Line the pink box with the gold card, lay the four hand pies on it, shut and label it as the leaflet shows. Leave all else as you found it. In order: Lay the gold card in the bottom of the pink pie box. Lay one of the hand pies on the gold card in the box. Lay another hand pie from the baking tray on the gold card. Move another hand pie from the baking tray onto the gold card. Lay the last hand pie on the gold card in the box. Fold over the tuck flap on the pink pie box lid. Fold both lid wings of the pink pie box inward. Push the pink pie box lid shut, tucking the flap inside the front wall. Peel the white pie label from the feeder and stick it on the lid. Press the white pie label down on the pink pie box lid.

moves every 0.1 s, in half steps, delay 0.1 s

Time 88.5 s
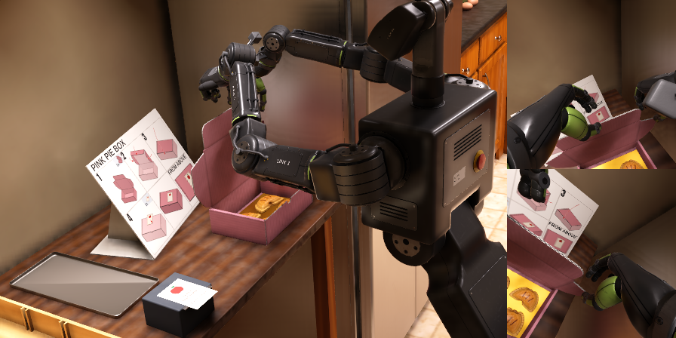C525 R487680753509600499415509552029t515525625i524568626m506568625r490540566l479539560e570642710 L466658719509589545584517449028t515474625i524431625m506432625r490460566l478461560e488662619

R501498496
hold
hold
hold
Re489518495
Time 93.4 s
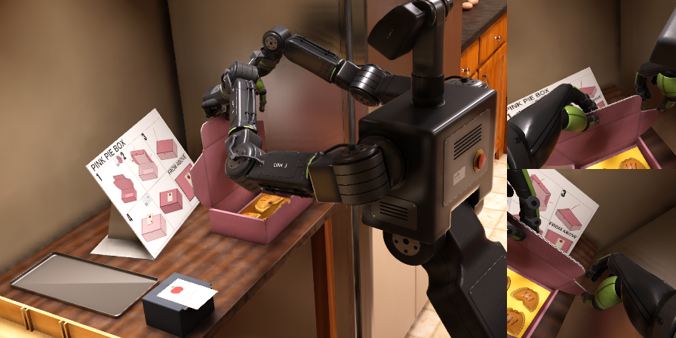C525 R486680753509600499415509552029t515525625i524568626m506568625r490540566l479539560e564655706 L466670720509589544584517449000t515460625i524444626m506445626r490460566l478461560e484666615

Lt502480492i498507497m499507496r500500498l500500498
Lt503470486i497511494m499512493r500500497l501500497
Lt504470486i497513494m499513493
Lr500500497l501499497
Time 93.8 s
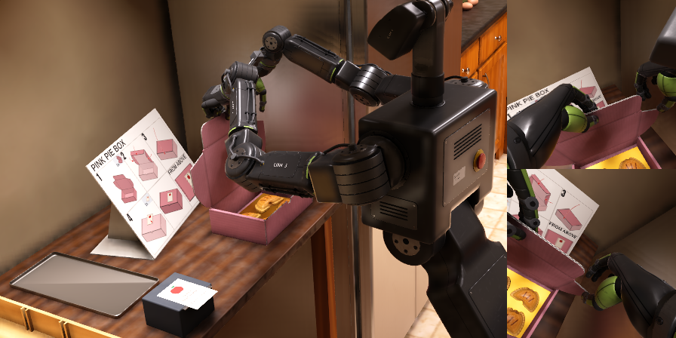C525 R486680753509600499415509552029t515525625i524568626m506568625r490540566l479539560e564655706 L466670720509589544584517449000t515458624i524445626m506446625r490460564l478461558e484666615

Lr500500497
Ll500500498
L502496494503500505500t503472486r500500497l500500498
L506496491507500512500e486504484
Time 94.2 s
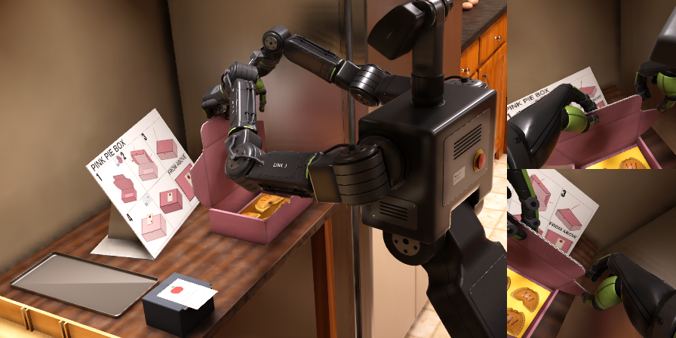C525 R486680753509600499415509552029t515525625i524568626m506568625r490540566l479539560e564655706 L466670720509589544584517449000t516458624i524445625m509446625r490460561l479460555e484666615

L511498488513500522500r500499497l500499498e478512474
L516500486519500530500e481528470
L521504483522500535500
L523506483523500537500t502473487m496514492r500499499l500499498
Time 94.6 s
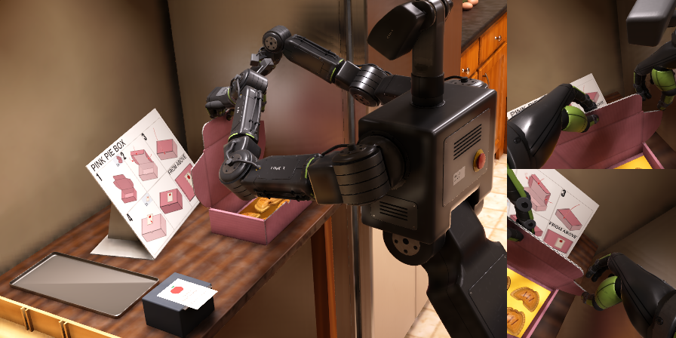C525 R486680753509600499415509552029t515525625i524568626m506568625r490540566l479539560e564655706 L468671718496585552581534451000t516458624i524444626m509446625r490459558l478459553e480669610

L522508485523500539500
L521512485523500539500
L520516487522500537500i497516493r499499499
L518520488522500537500e506540479
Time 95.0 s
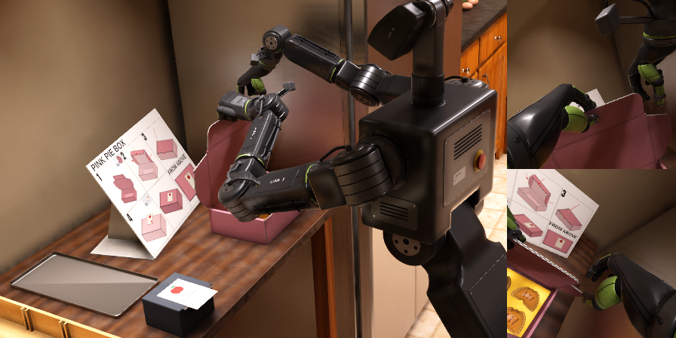C525 R487679753509600499415509552029t515525625i524568626m506568625r490540566l479539560e564655706 L472671716473570566567563460000t517457624i524443626m509446625r490458557l478458551e479679603

L516524488521500539500e507538479
L515528489521500539500e511538480
L513532491521498539500t500475488r500499499e515538483
L510538492521498539500e516536488
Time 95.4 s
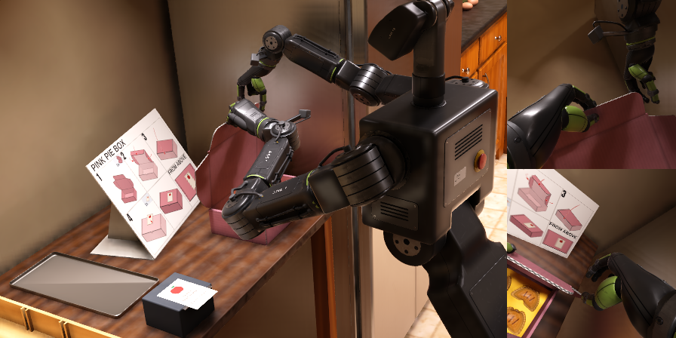C525 R487679753509600499415509552029t515525625i524568626m506568625r490540566l479539560e563655705 L475673714457549576546584472000t518456624i525441626m509445626r490458556l478458551e480687599

L508542494521500539500t499477489i495519492m496516491e515530491
L505546495521500539500e516524496
L501554496522498537500e519520505
L497562497520498534500
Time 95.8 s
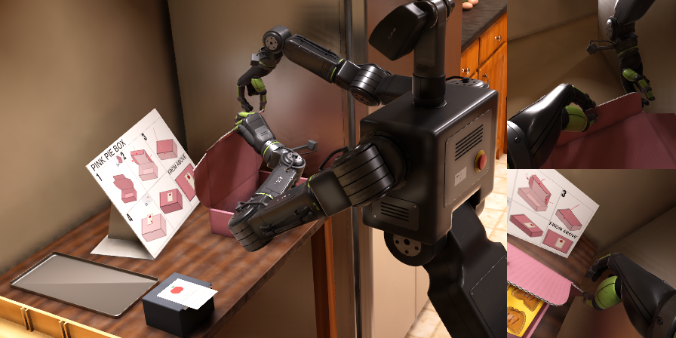C525 R487679753509600499415509552029t515525625i524568626m506568625r490540566l479539560e563655705 L478677712448525582524596486000t517455623i523441626m506444626r490457556l478458551e483693597

L494564498517498529500
L490556499511500521500
L488540499505500512500t504475488i499514494
L490522499
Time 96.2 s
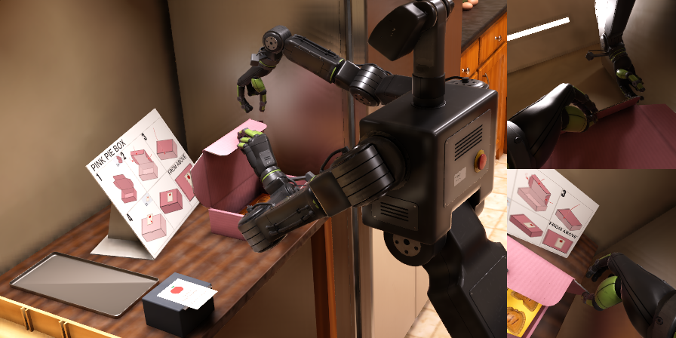C525 R487679753509600499415509552029t515525625i524568626m506568625r490540566l479539560e563655705 L478688713445498584498600502000t514457624i522446625m504444626r490457556l478458551e488696600

L492514498i499512495m501517492
hold
hold
L494498492494498490500t503486495i499505498m505510496
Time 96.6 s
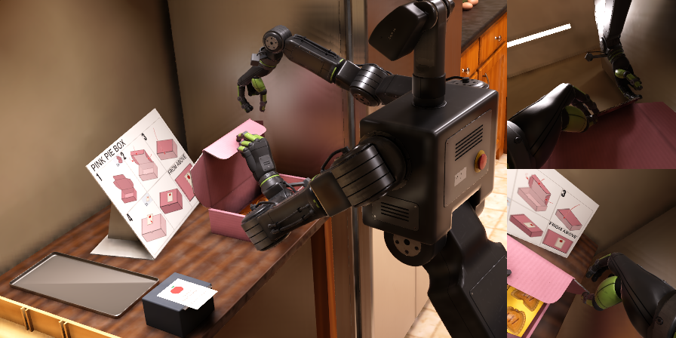C525 R487679753509600499415509552029t515525625i524568626m506568625r490540566l479539560e563655705 L478689713446495584495600503000t512458624i524446625m499442627r490457556l478458551e489696601

L498486491491498485500t501500500i499500500m503501499
L498474491488498482500t500502500i500498500m501498500
L502462492489498480500t499504500i500496500m499496500
L514456487490498481500t500513499i500490499m500490499r500501502l500501501
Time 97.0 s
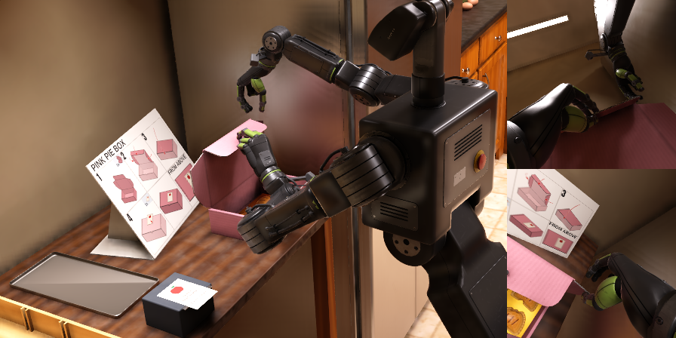C525 R486680753509600499415509552029t515525625i524568626m506568625r490540566l479539560e563655705 L478687713445503584503600498001t513459625i524444625m502441626r490457556l478458551e487696598

L531454477490498483500t501516500i500485499m502487499r500503503l501502505
L551452464489498485500i500485499m502492499r500502506l500501504e492504483
L562450452490498483500t501507500i500492500m503498500r500501504l501502504e497506487
L540450450484492473500i500501501m503501500l501501504e502504494
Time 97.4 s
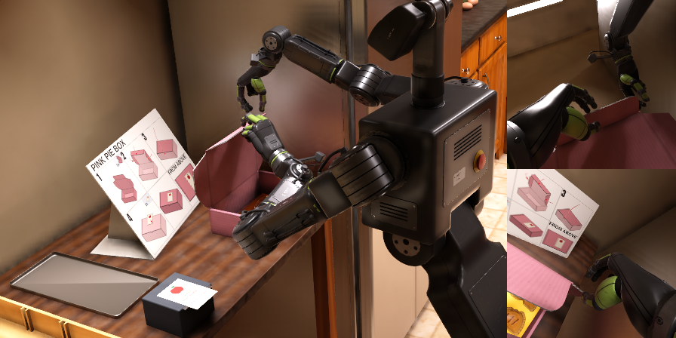C525 R486680753509600499415509552029t515525625i524568626m506568625r490540566l479539560e563655705 L483679709445515582514599491025t514472624i524431625m503431626r490459558l478460553e485697594

L508450453477486463500t501501500i500504501r500500502l501501504e505498505
L485452453472484458500r500500502e502490515
L471456453470482455500i500502500r500500502e498482522
L457458452472484456500r500500502l500500501e492474523
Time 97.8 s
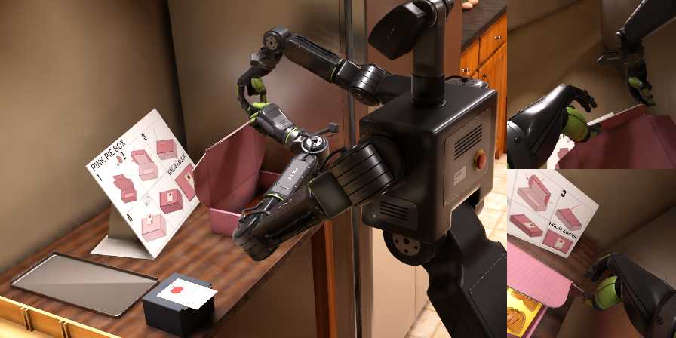C525 R487679753509600499415509552029t515525625i524568626m506568625r490540566l479539560e564655705 L489670699446538575537591480031t515476624i524429625m506430625r490460562l479461558e485697595

L445462451475486454500r500500502e487470517
L424468449475488452500r500500502e481468510
L407478451478490451500e470462496
L392494455480496449500e451456473
